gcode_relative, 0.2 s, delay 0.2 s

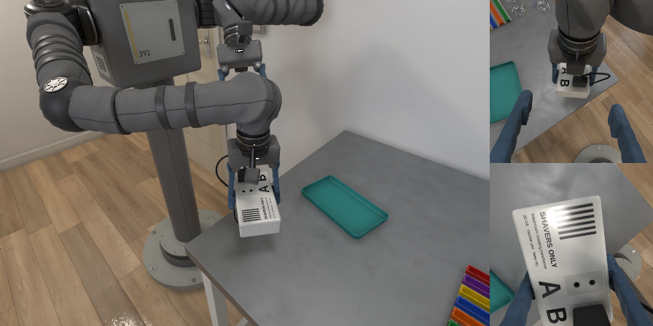R 623 -83 91, -4 5 -100, -58 -81 -2, 89. L 535 -20 251, 49 -31 -82, -63 -77 -9, 111. Camera 934 -385 511, -60 54 -59, 68 74 -2

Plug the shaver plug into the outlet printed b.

T1 G91 G1 X7.7 Y22.1 Z-15.8 A-1.2 B-0.5 C1.3 S79.1
T2 G91 G1 X-2.0 Y11.0 Z-3.5 A1.3 B1.0 C1.7 S113.9
